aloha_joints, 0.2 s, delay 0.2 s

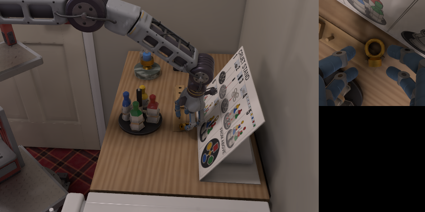R joints -42 83 44 13 61 53, 651 518 51, -22 6 -97, 93 -30 -22, 44, tips 18 -31 147, 18 30 147, -18 30 147, -18 -30 147. Torso joints 595. Base. Camera 1194 -200 827, -54 56 -62, 72 69 0
[-0.734, 1.447, 0.763, 0.219, 1.064, 0.926, 0.35, 0.018, -0.031, 0.147, 0.018, 0.030, 0.147, -0.018, 0.030, 0.147, -0.018, -0.030, 0.147, 0.595, 0.000, 0.000, 0.000]

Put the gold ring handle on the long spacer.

[-0.735, 1.468, 0.742, 0.219, 1.062, 0.927, 0.36, 0.018, -0.030, 0.147, 0.018, 0.030, 0.146, -0.018, 0.030, 0.147, -0.018, -0.031, 0.147, 0.595, 0.000, 0.000, 0.000]
